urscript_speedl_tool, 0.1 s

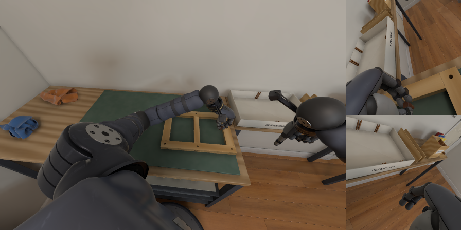R 410 390 244, 0 100 -1, 90 0 43, 57, tips 15 10 124, 24 82 125, 7 83 125, -10 41 66, -22 39 59. L 241 483 374, 0 100 -1, -99 0 -16, 5, tips 15 -36 125, 24 -56 125, 6 -57 126, -10 -42 57, -22 -42 51. Base. Camera 561, 0 73 68, 100 0 0

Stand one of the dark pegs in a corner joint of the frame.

speedl(in_tool([0.000, 0.000, 0.000, 0.00, 0.00, 0.00]), a=5) # right
rq_move(103) # right
set_thumb([0.000, 0.000, 0.000]) # right
set_index([0.000, 0.000, 0.000]) # right
set_middle([0.000, 0.000, 0.000]) # right
set_ring([0.000, 0.000, 0.000]) # right
set_little([0.000, 0.000, 0.000]) # right
speedl(in_tool([0.218, -0.041, 0.005, 0.01, -0.01, -0.04]), a=5) # left
rq_move(255) # left
set_thumb([0.000, 0.000, 0.000]) # left
set_index([0.000, 0.000, 0.000]) # left
set_middle([0.000, 0.000, 0.000]) # left
set_ring([0.000, 0.000, 0.000]) # left
set_little([0.000, 0.000, 0.000]) # left
set_base([0.000, 0.000, 0.00])
